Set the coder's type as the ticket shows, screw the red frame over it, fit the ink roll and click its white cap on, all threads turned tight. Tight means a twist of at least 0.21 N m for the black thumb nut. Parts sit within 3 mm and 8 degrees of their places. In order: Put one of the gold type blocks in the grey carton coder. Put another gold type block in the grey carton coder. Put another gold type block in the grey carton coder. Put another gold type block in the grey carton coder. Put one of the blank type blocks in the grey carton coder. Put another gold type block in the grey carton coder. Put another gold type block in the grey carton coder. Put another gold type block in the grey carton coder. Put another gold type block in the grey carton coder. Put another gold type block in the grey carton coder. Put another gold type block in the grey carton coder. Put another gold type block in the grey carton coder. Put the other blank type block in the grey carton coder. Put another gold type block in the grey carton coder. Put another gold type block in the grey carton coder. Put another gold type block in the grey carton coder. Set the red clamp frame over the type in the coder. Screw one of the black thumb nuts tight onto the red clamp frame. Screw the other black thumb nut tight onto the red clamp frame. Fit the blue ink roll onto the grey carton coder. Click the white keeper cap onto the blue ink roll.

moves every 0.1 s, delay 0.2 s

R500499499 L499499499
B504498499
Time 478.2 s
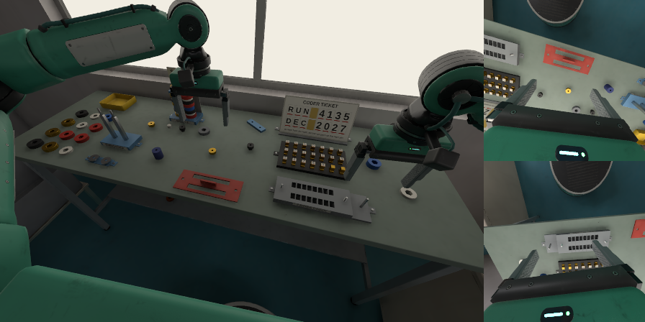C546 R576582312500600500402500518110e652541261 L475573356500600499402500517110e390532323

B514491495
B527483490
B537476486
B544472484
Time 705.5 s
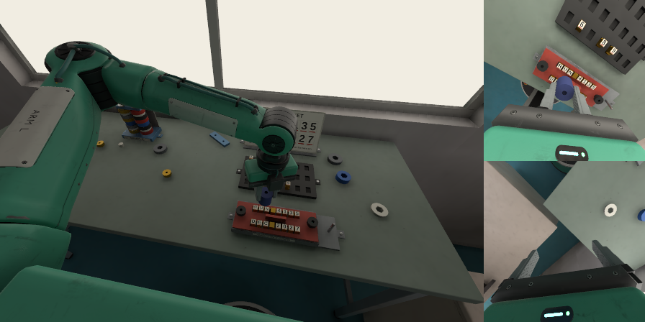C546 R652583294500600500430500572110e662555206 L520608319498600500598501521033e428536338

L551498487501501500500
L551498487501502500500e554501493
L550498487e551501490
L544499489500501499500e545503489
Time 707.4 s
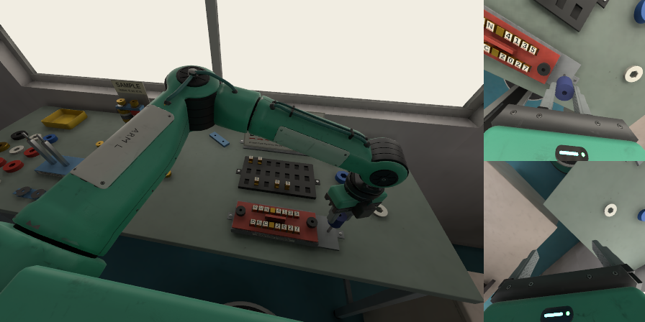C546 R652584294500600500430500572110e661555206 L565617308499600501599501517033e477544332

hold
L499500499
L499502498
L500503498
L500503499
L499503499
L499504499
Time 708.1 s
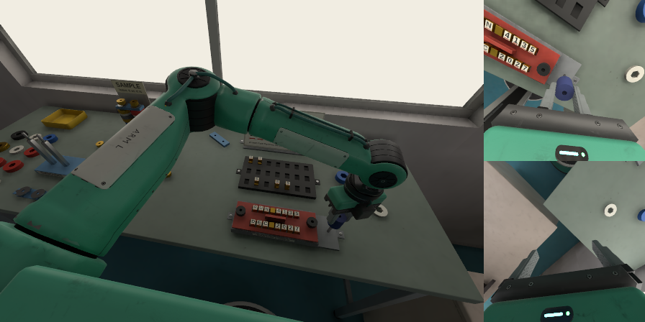C546 R652584294500600500430500572110e661555206 L565618308499600500599501517033e478545332

L499504499
L499504500
L498504499e502499499
L498504499e502499499
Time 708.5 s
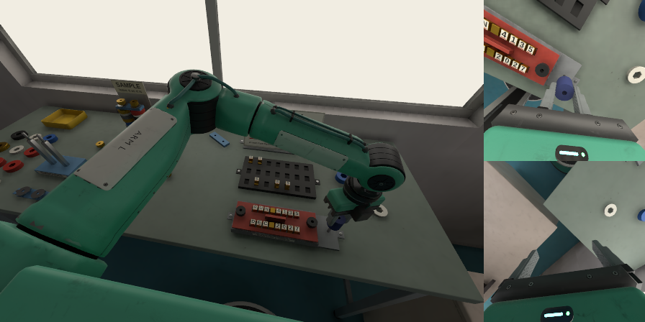C546 R652584294500600500430500572110e661555206 L565620308499600500599501517033e478546332

L499504499e503502499
L499505499e504505499
L499504499e501505500
L499504499
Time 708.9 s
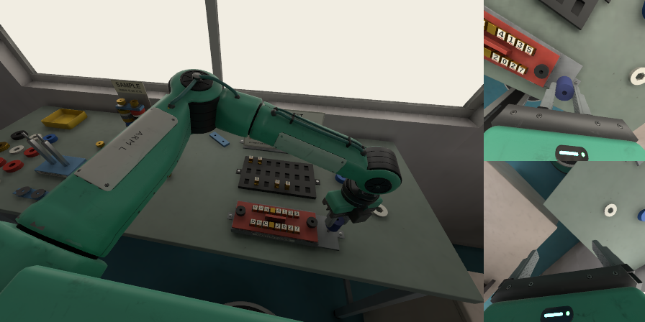C546 R652584294500600500430500572110e661555206 L565623308499600501599501517033e478546332

L499504499
L499504499
L499504499
L499505499
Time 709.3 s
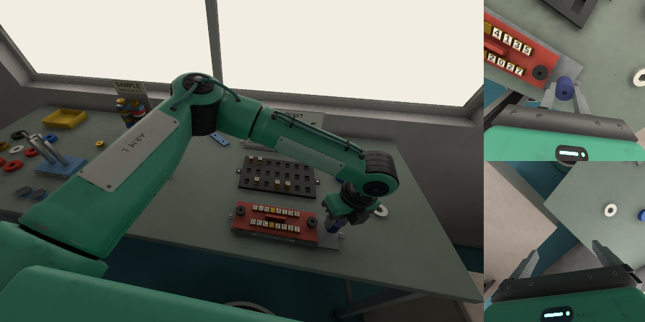C546 R652583294500600500430500572110e661555206 L565625308499600501599501517033e479548332

L499505500
L499504500
L499504499
L499504499
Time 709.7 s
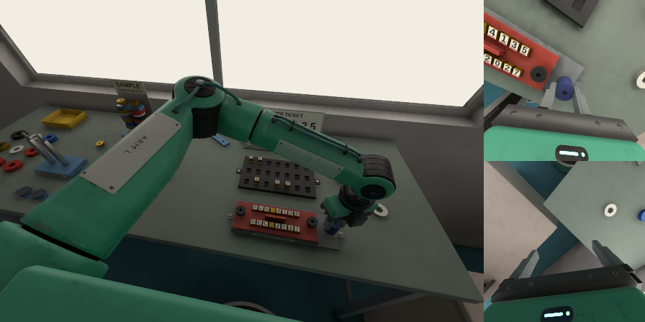C546 R652583294500600500430500572110e661555206 L565627308499600501599501517033e479549332

L498504499
L498504499
L499504499
L499503499
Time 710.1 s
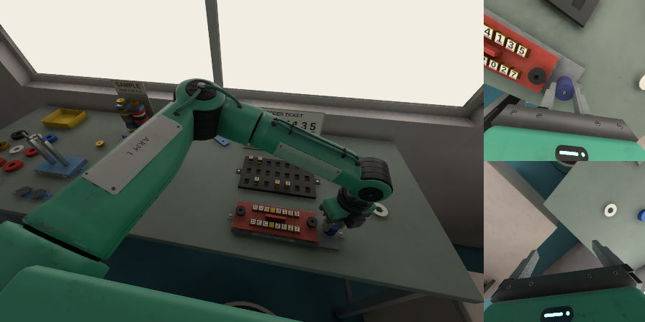C546 R652583294500600500430500572110e661555206 L565630308499600501599501517033e479551332

hold
hold
hold
L499499499500500500515
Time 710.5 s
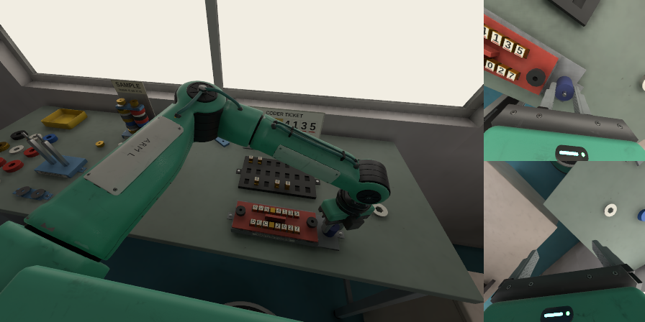C546 R652583294500600500430500572110e661555206 L565631308499600501599501517033e479552332

hold
hold
hold
L498493500
L498483500
